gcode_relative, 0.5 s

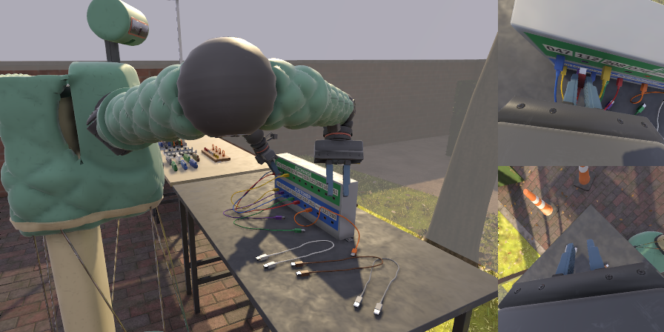R 558 -507 315, -21 -45 -87, -91 43 0, 24. L 664 163 160, 51 7 -86, 13 -99 0, 13. Base. Camera 151 -1140 590, 28 92 -28, 96 -29 -2

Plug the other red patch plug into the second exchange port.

T2 G91 G1 X19.8 Y1.9 Z0.7 A0.1 B0.9 C0.0 S0.0
